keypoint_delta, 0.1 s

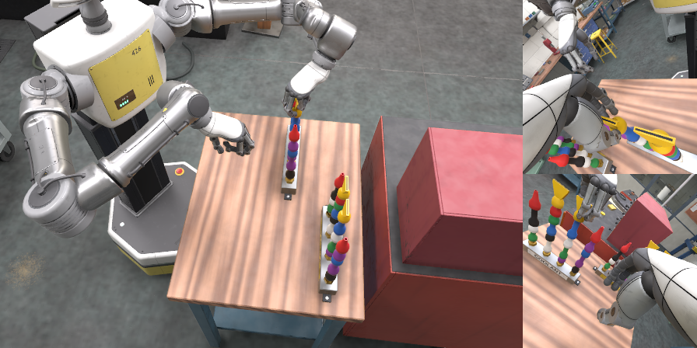R -81 874 661, 1 100 0, 100 -1 -4, 41, tips 14 22 134, 26 80 135, 7 80 135, -11 44 71. L 104 871 810, 0 100 -1, 77 0 64, 25, tips 15 -30 133, 27 -71 136, 6 -70 136, -11 -47 60. Base. Camera 1196, 0 83 55, 100 0 0

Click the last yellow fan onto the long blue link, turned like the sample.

R500500500504500500495500501t501500499i500500500m500500500r500500499 L502465503508500506494500493t499506501i500493500m500493500r500502504 B500500500
